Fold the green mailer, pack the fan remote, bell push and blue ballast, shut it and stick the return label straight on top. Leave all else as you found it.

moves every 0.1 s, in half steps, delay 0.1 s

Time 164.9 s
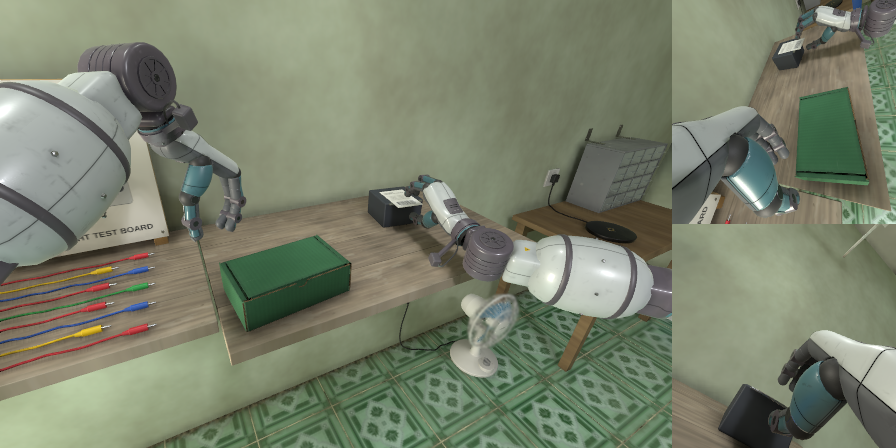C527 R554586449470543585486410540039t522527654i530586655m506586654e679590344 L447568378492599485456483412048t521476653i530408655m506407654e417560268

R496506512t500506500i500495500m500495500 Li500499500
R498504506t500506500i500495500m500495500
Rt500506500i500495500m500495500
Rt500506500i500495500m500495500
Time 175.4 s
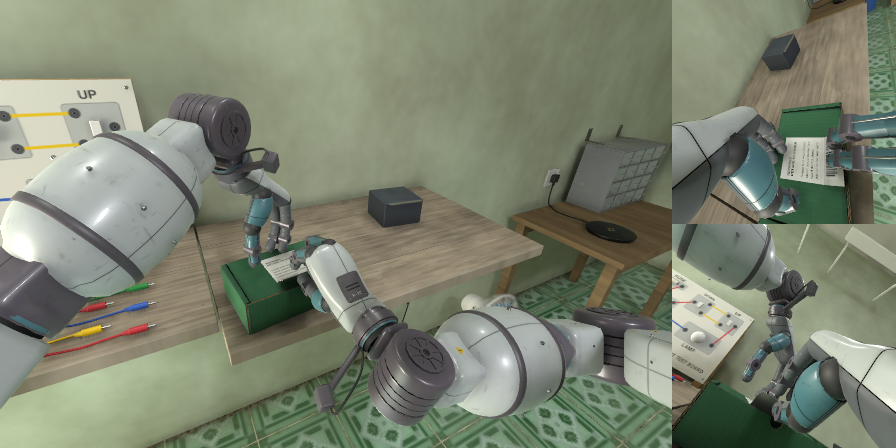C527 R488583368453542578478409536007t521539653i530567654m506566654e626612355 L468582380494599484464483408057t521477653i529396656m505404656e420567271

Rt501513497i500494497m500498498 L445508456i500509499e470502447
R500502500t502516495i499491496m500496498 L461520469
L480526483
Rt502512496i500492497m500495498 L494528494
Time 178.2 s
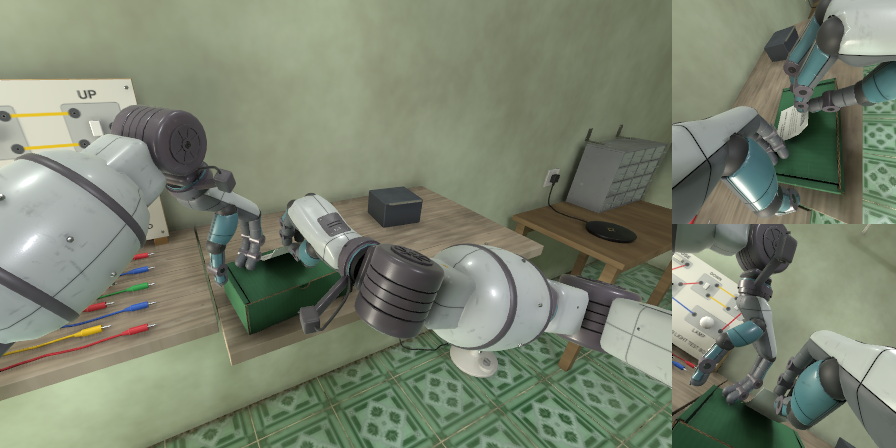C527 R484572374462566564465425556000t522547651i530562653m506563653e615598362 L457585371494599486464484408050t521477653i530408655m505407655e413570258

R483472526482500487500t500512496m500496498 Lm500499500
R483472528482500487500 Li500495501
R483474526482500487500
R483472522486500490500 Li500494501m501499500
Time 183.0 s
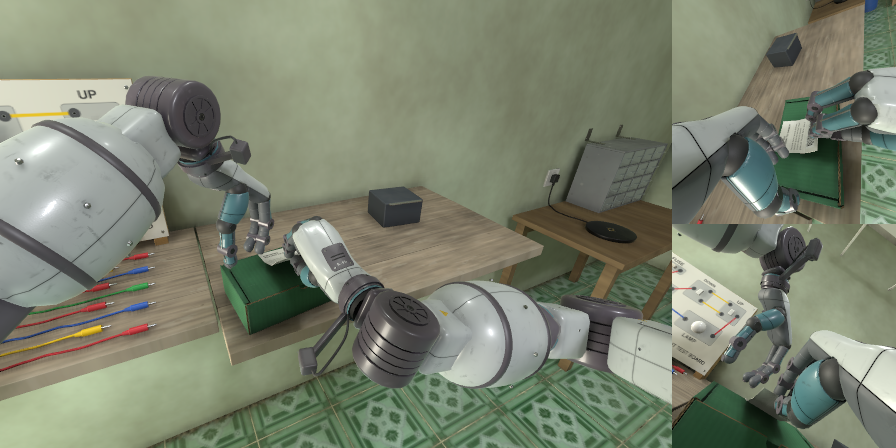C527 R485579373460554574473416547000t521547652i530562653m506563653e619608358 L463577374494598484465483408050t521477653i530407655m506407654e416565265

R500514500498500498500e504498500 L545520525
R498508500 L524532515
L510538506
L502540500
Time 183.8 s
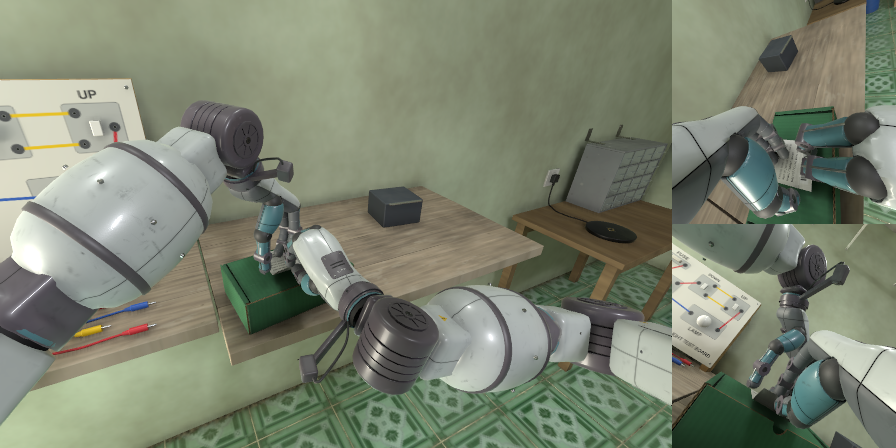C527 R485583372460556573472417548000t521546652i530562653m506563653e619608357 L474585380495599485465484408049t521477653i530409654m506407654e420570271

Li500497501
Li500496501m499499501
Li500495501m499498501
hold
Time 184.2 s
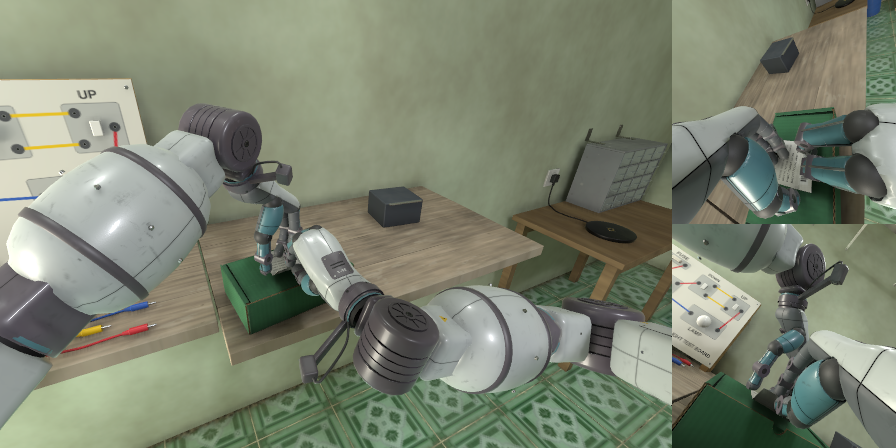C527 R485583372460556573472417548000t521546652i530562653m506563653e619608357 L474585380496599487465486407048t521477653i529410654m506408654e420571270

Rt500507498i500496499m500497499 Li501494502m500497502
R498498502t499500500i500499500m500499500 Li501493502
R498496504t500499500i500501500m500501500
R498494506 Li501492502m500497502
R498494506t500500499i500502500m500502500 Li501492502m500497502
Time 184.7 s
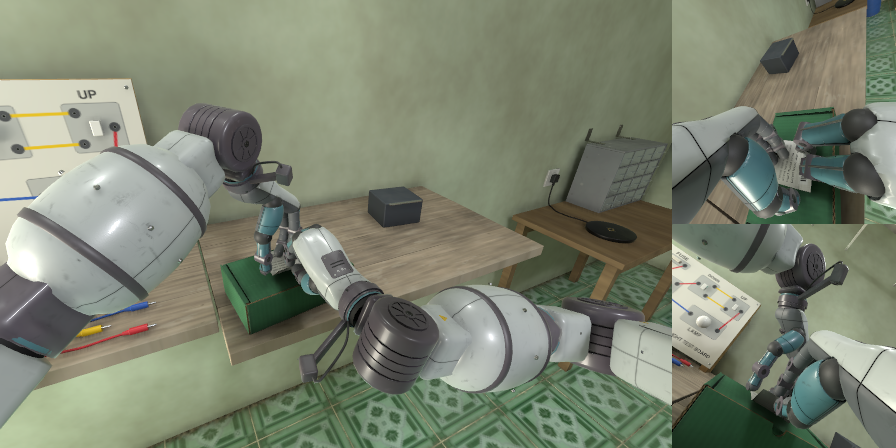C527 R485582372460556573472417548000t521544652i530563653m505563654e619608357 L474585380495599487465486407048t521477653i530410654m506408654e420571270

R498496504t500500499i500502500m500502500 Li501491502m500496502
R498498502t500498499i500504500m500504500
Rt500499499 Li501490501
R500498500 Lm499496501
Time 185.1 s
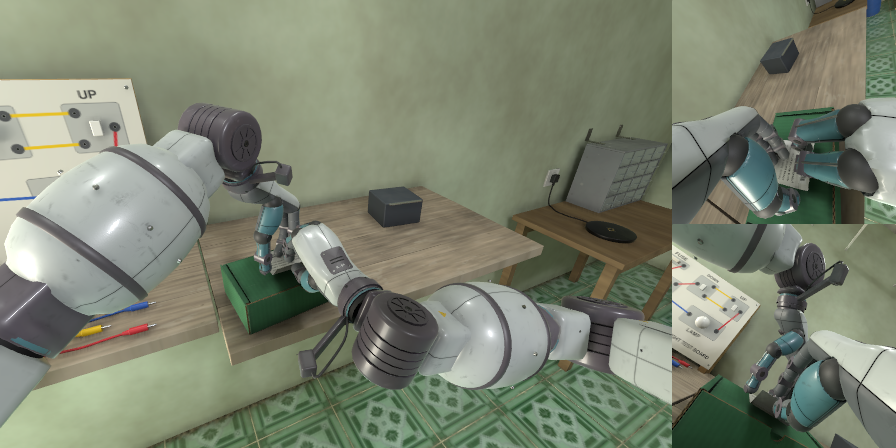C527 R485581373460556573472417548004t521541652i530565653m506565653e619608358 L474585380495599487465487407049t521477653i530409655m506407655e420571270

R502498500 Li501489501
R504498498t500503499
R504498498 Li501489501
R502498498t499505499 Li501488501
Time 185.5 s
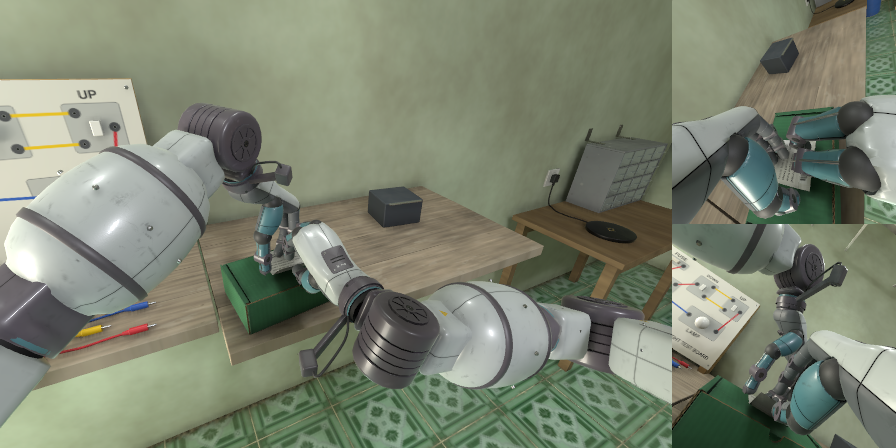C527 R485581372460556573472417548010t522538652i530567653m506568653e619608358 L474585380495599487465486407049t521477653i530409654m506407654e420571270

R502498498t499506498
hold
Rt500501500i500504500m500503500 Li501488502m500496502
Rt500498502i500506501m500506501 Li501488502
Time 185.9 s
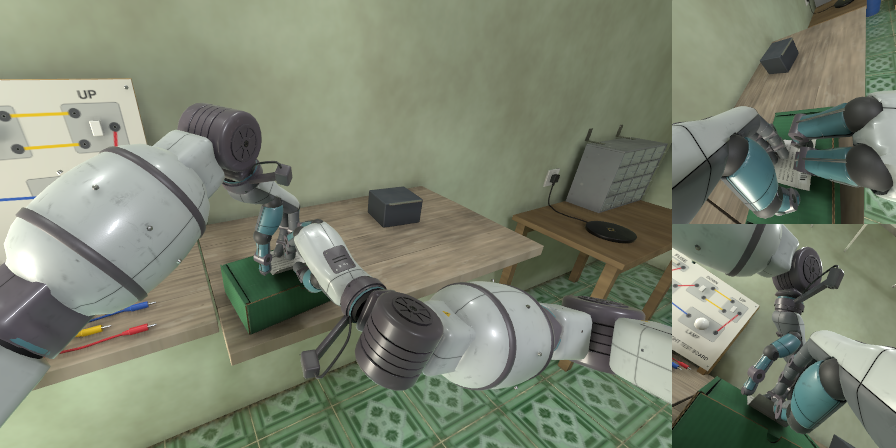C527 R486580371460555573472417548005t521542651i530567653m506568653e619608358 L474585380495599487465486407050t521477653i530408654m506406654e420571270

Rm500506501
Rt500495502i500506501m500507501 Li501487501
R498504504t500491501i500508500m500508500
R500502502t501486501i500510500m500510500
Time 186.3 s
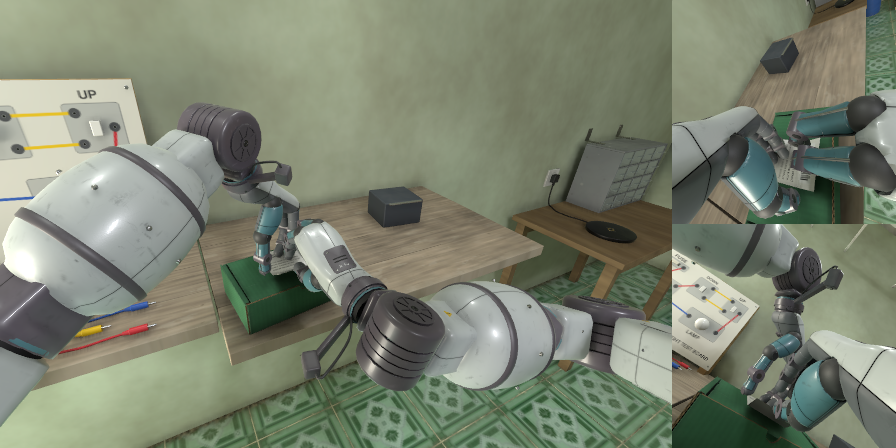C527 R486580371460556573472417548013t521541653i530574654m505574654e619608358 L474585379495599487465486407050t521477653i530408655m506406655e420571270

R504500500t501483500i500511500m500511500
R510494496t500488500i500511501m500511501 Li501486501m500497501
R520488499t500491499i500511500m500511500e514488506
R530482507t500495500i500509500m500509500e526482507 Lm500498501
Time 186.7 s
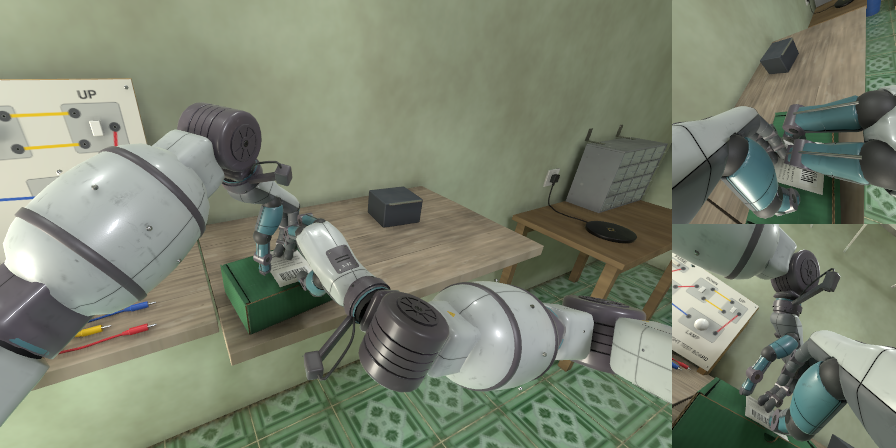C527 R487579370460556573472417548043t522524653i530587654m505587655e619608358 L474585379495599487465486407050t521477653i530408655m506406655e420571270

R541472523t500498500e546474507
R551464540e560468508
R556458556e572460508
R558458568e576458506 Li501486501
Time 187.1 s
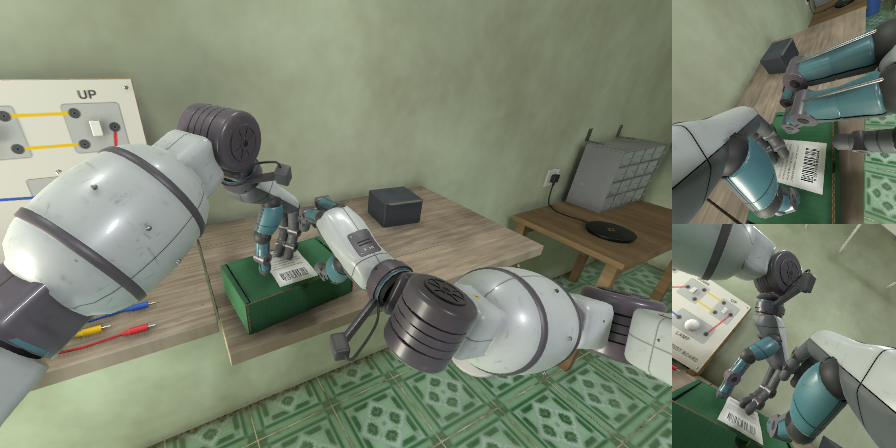C527 R496572373460555573472417548056t521519653i530595654m505596655e628602359 L474585379495599487465486407050t521477653i530408655m506406655e420570270

R556456572e576454504
R552460566e570458500 Li501485501
R540468553e554468498 Li501485500
R527480539e536478497 Lm499499501
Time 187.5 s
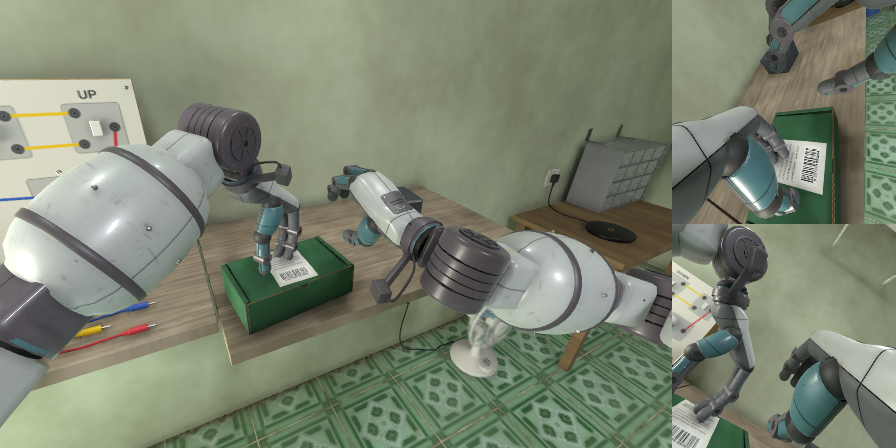C527 R508563386460556573472417548056t521520653i530596654m505596655e643594360 L474585379495599487465486407050t521477653i530408655m506406655e420571270

R511494522
R502500510 Li501485501
hold
hold
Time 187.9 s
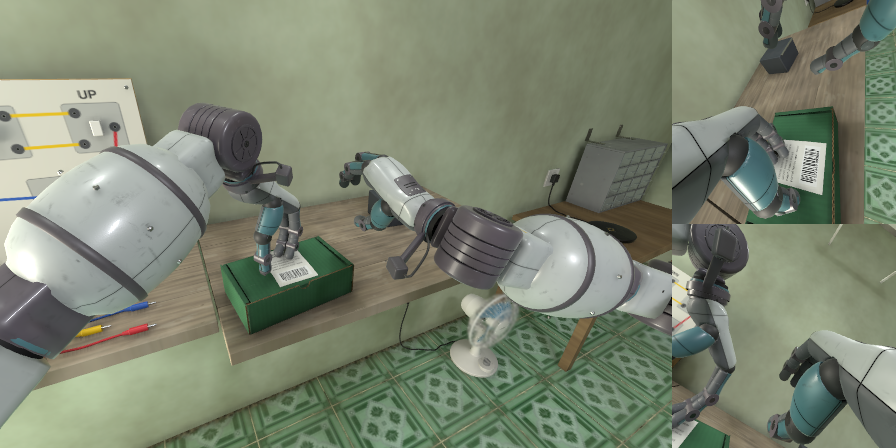C527 R512559391460556573472417548056t521520653i530596654m505596655e648591360 L474585379495599487464486408050t521477653i530406654m505406654e420571270

Lm500499502
Li501486502
R498508508
hold
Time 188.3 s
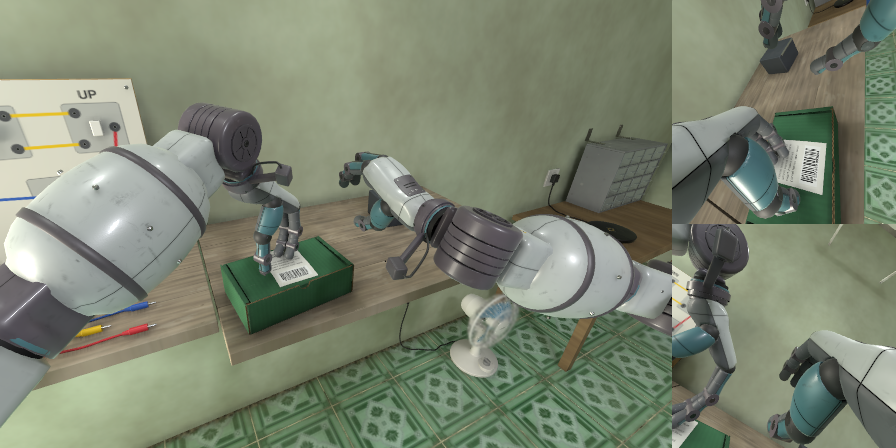C527 R511559390460556573472417548056t521520653i530596654m505596655e648591360 L474585379495599487464486408050t521477653i530406654m505406655e420571270

hold
Lm501499501
Li501486501
hold
L498524502
L498512502m500499500
L494498508i500487501
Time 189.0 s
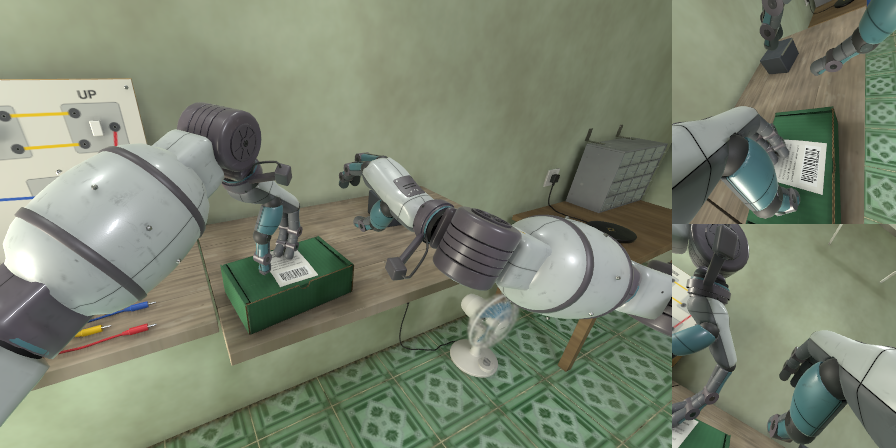C527 R511560391460556573472417548056t521520653i530596654m505596655e648591360 L474584379495599487465486408051t521477653i530406655m506406655e420571270

L489484518
L487488524m500501500e509476518
L485500524i499507500
L488516514i499512499
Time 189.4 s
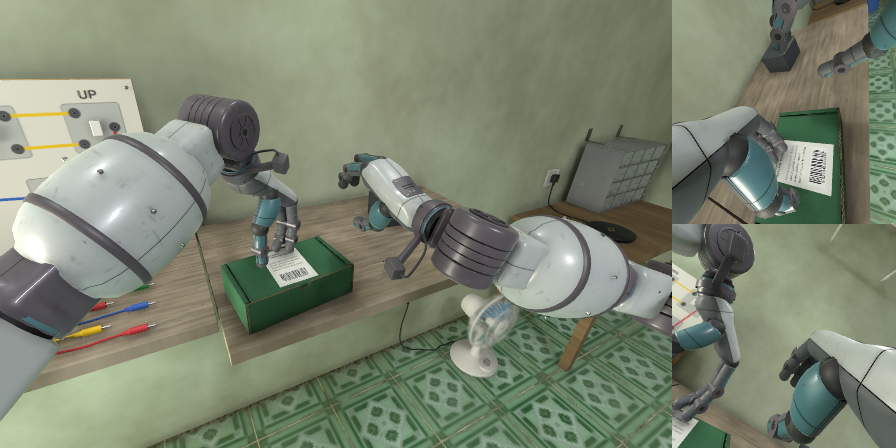C527 R511560392460556573472417548056t521520653i530596654m505596655e648591360 L472582382494599484464483408057t521477653i531394656m506406655e421568273

L494528506i500511499
L498524502i500506499
L498524498i500505500
L496518498i500504500
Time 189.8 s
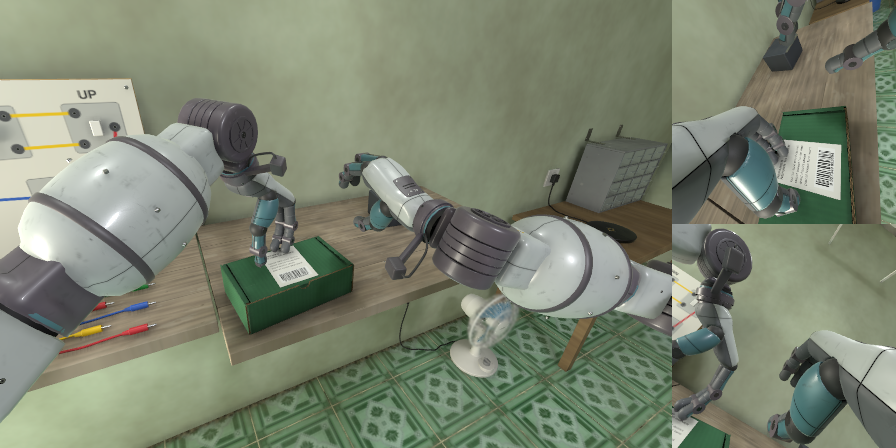C527 R511560391460556573472417548056t521520653i530596654m505596655e648591360 L471584385495599485465484408052t521477653i530404655m506406655e422568274

L496508496i500504500
L500496490i500505500
L509482480
L523478463i500501500
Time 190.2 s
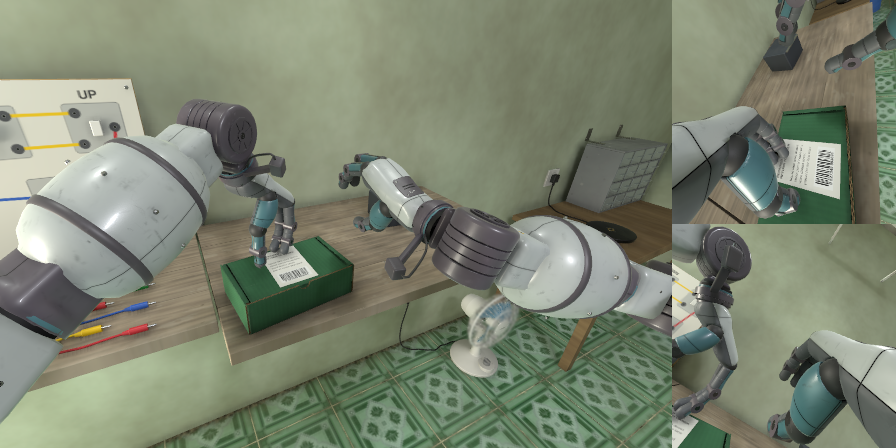C527 R511560391460556573472417548056t521520653i530596654m505596655e648591360 L471584384495599485465484408050t521477653i530408655m506407655e422568273

L536484447i500498500
L540498441
L536508447e485504476
L525520461
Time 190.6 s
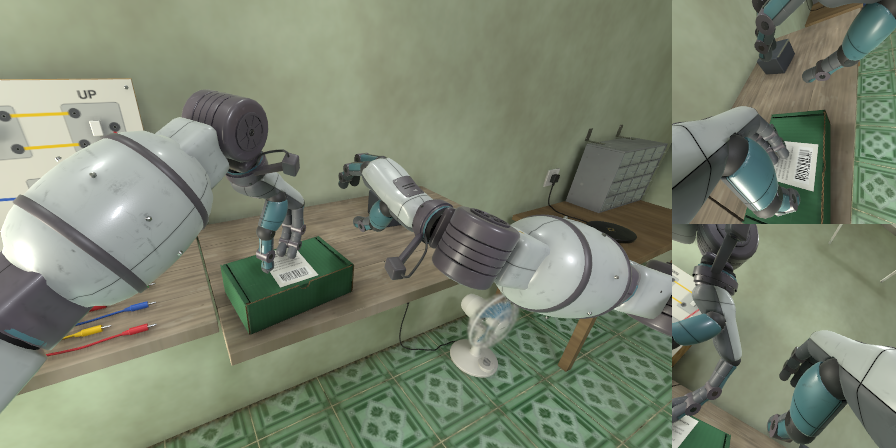C527 R511560391460556573472417548056t521520653i530596654m505596655e648591360 L477581374494599485465483408050t521477653i530408655m506407655e419568270

L515528478
L506530492
L500526498
Li500499500
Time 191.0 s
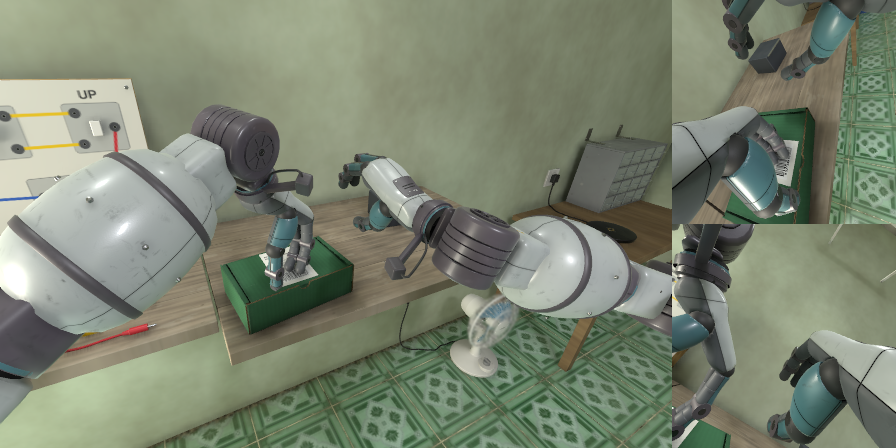C527 R511560391460556573472417548056t521520653i530596654m505596655e648591360 L481585369494599485465483408049t521477653i530408655m506407655e417570266

L500518498i500498500m500499500
L500504500
L498486498i500497501
L488462490m500499500
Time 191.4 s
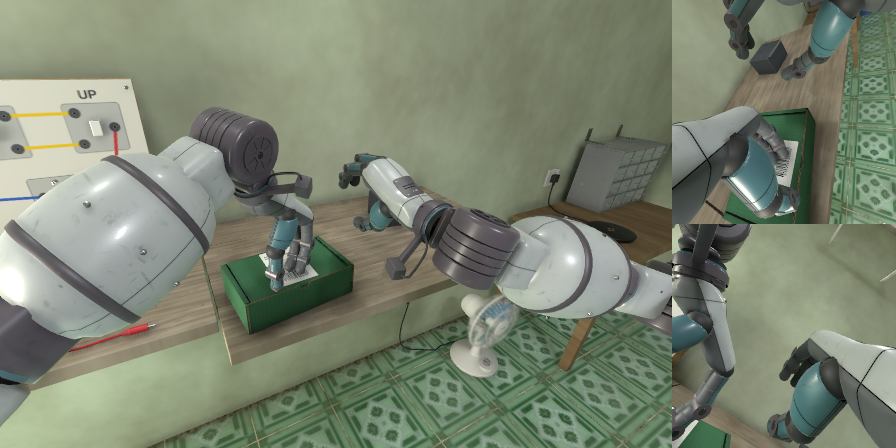C527 R511560391460556573472417548056t521520653i530596654m505596655e648591360 L481585369494599485465484408049t521477653i529408654m506407654e417571266

L477440477i500499500
L457432459i500501500
L444438444
L434440436e466468441
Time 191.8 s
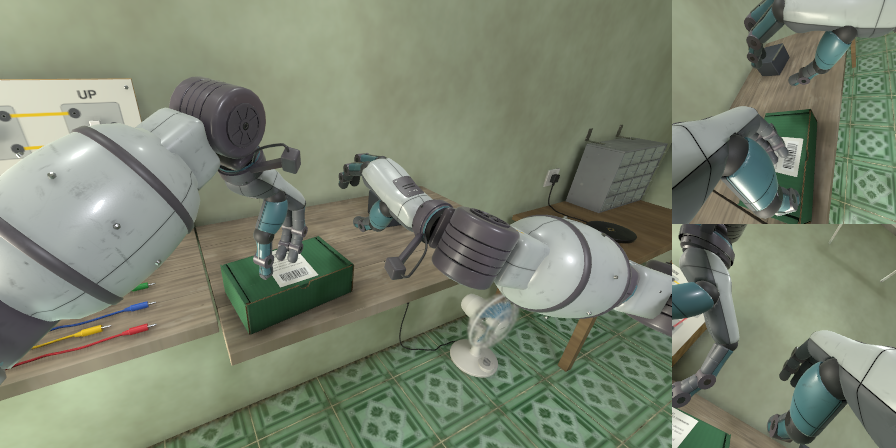C527 R511560391460556573472417548056t521520653i530596654m505596655e648591360 L476575364494599484465483408051t521477653i530406655m506406654e415566264

L434442438e468468441
L446452448
L461468463
L479482481
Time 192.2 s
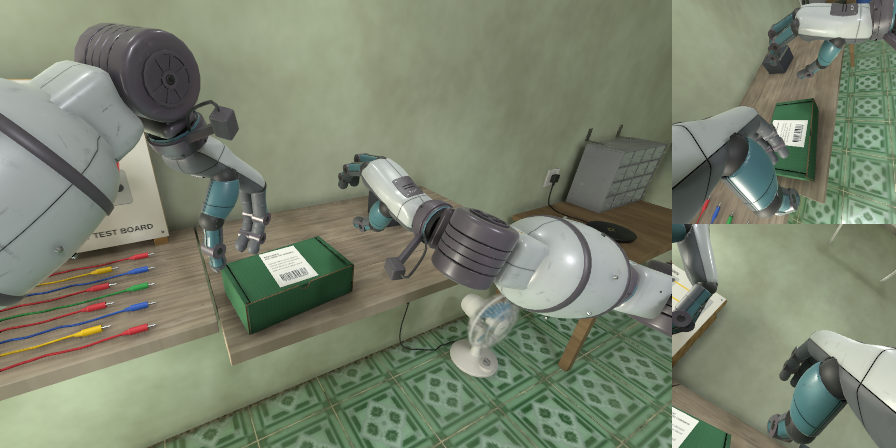C527 R511560391460556573472417548056t521520653i530596654m505596655e648591360 L463564352494599485465483408050t521477653i530406655m506406654e409561252

hold
L500500500
hold
hold
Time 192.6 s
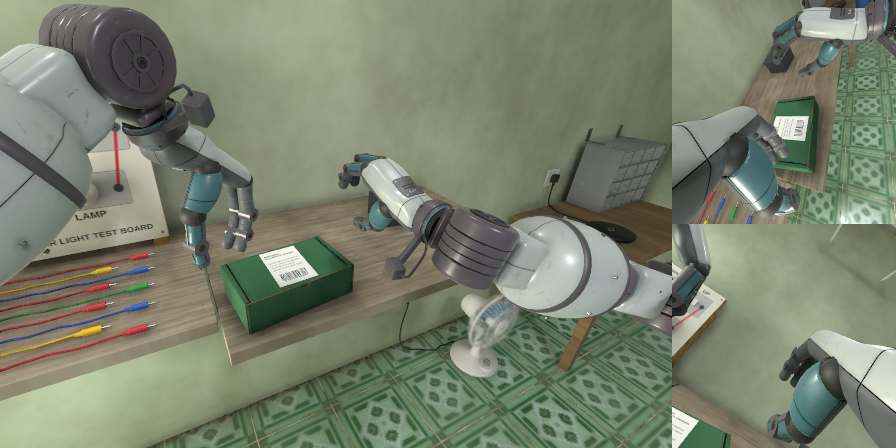C527 R511560391460556573472417548056t521520653i530596654m505596655e648591360 L461561349494599484465483408050t521477653i530406655m506406654e408560249

hold
hold
hold
hold
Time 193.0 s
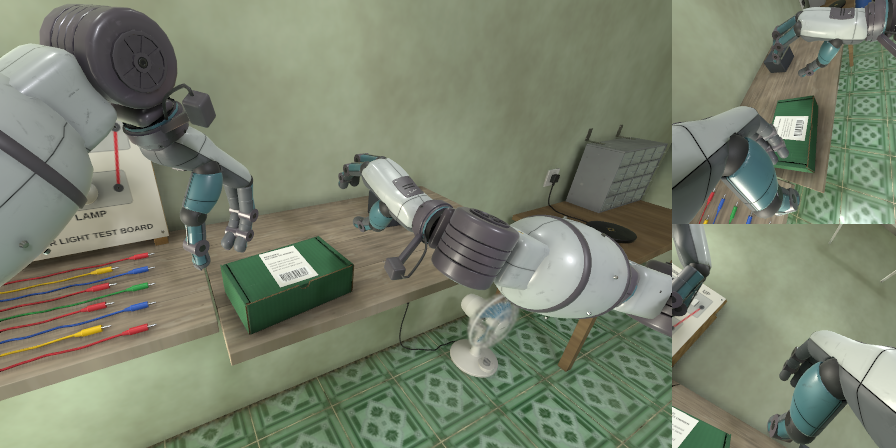C527 R511560391460556573472417548056t521520653i530596654m505596655e648591360 L461561349494599484465483408050t521477653i530406655m506406654e408560250

hold
hold
hold
hold
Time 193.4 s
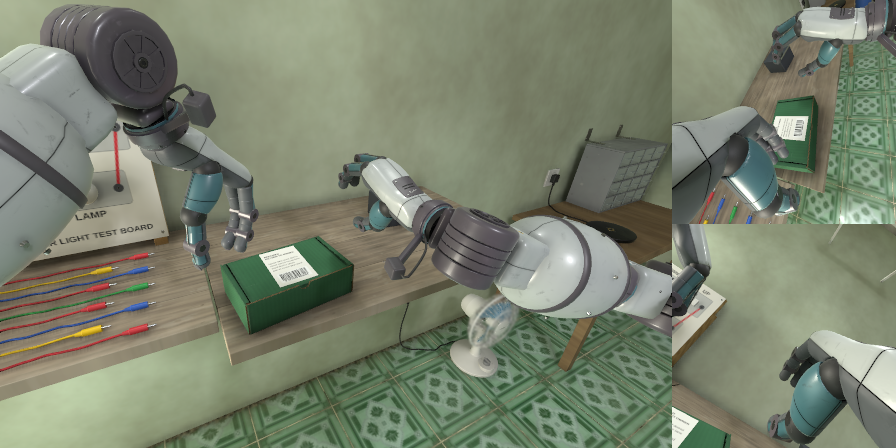C527 R511560391460556573472417548056t521520653i530596654m505596655e648591360 L461561349494598484465483408050t521477653i530406655m506406654e408560250

done
